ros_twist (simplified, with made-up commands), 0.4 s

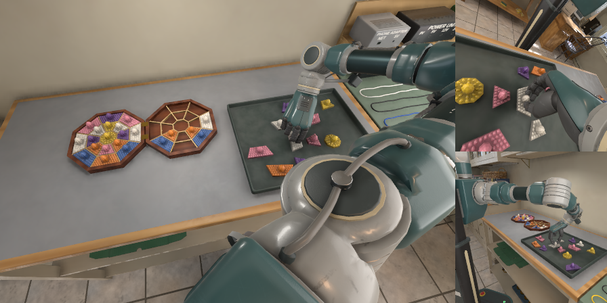R 212 -479 835, 1 0 -100, -39 92 0, 9, tips 15 32 124, 23 61 125, 6 53 124, -10 40 66, -22 39 60. Base. Head -46 57. Camera 99 -56 1343, 38 -39 -84, -72 -69 0

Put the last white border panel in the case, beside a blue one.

twist: {linear: {x: 0.000, y: -0.001, z: 0.062}, angular: {x: 0.00, y: 0.00, z: 0.00}}
gripper: {position: 0.000}
thumb: {thumb_x: 0.000, thumb_y: 0.007, thumb_z: -0.002}
index: {index_x: -0.001, index_y: -0.006, index_z: -0.002}
middle: {middle_x: 0.000, middle_y: -0.003, middle_z: -0.002}
ring: {ring_x: 0.000, ring_y: 0.000, ring_z: -0.006}
little: {little_x: 0.002, little_y: 0.001, little_z: -0.008}
cmd_vel: {linear: {x: 0.000, y: 0.000}, angular: {z: 0.000}}
head: {pan: 0.00, tilt: 0.00}
